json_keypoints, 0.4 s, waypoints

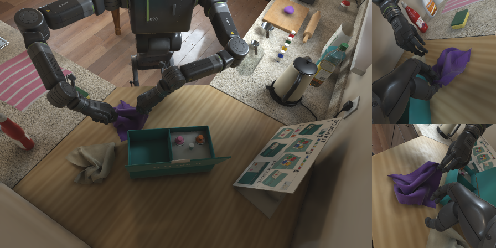R 457 -306 96, 0 2 -100, 5 100 2, 44, tips 15 17 124, 24 76 125, 7 76 125, -10 40 66, -21 39 60. L 438 -128 103, 0 0 -100, -12 99 0, 0, tips 16 -43 122, 23 -58 124, 6 -56 124, -10 -43 56, -22 -42 51. Base. Camera 1045 -199 988, -49 22 -85, 22 97 12
{"right": {"points": [456.2, -309.0, 216.1, 455.1, -338.2, 95.4, 458.2, -274.3, 96.9], "thumb": [14.6, 17.4, 124.2], "index": [23.7, 76.2, 125.3], "middle": [6.6, 76.5, 125.5], "ring": [-9.6, 40.4, 66.0], "little": [-21.2, 39.1, 59.7]}, "left": {"points": [438.2, -127.8, 222.5, 436.6, -117.9, 102.5, 438.9, -137.8, 102.5], "thumb": [15.5, -42.7, 122.0], "index": [23.2, -57.5, 123.9], "middle": [5.8, -55.7, 123.9], "ring": [-10.4, -43.2, 56.1], "little": [-21.9, -41.6, 51.1]}, "base": [0.0, 0.0, 0.000]}

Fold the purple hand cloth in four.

{"right": {"points": [458.3, -321.0, 234.8, 440.8, -335.1, 112.5, 453.0, -272.1, 120.7], "thumb": [14.6, 16.4, 124.2], "index": [23.7, 77.2, 125.3], "middle": [6.6, 76.6, 125.5], "little": [-20.9, 39.1, 59.8]}, "left": {"points": [432.3, -120.3, 263.4, 429.6, -110.6, 143.4, 434.2, -130.0, 143.4], "thumb": [18.4, -63.0, 112.3], "index": [21.5, -47.7, 119.8], "middle": [5.3, -45.4, 118.9], "ring": [-10.8, -42.7, 55.7], "little": [-21.5, -41.6, 51.0]}, "base": [0.6, 0.0, 0.000]}
